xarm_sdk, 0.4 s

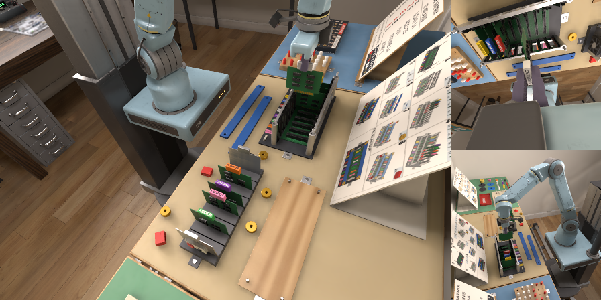R 513 24 213, 0 0 -100, -1 -100 0, 9. Base. Camera 629 -546 567, -37 53 -76, 88 46 -11
arm.set_servo_cartesian([512.9, 24.1, 213.3, 179.8, 0.0, -0.6])
arm.set_gripper_position(100)
base.move(0.0, 0.0, 0.0)

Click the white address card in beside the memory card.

arm.set_servo_cartesian([525.5, 67.8, 200.2, 180.0, -0.2, -0.6])
arm.set_gripper_position(0)
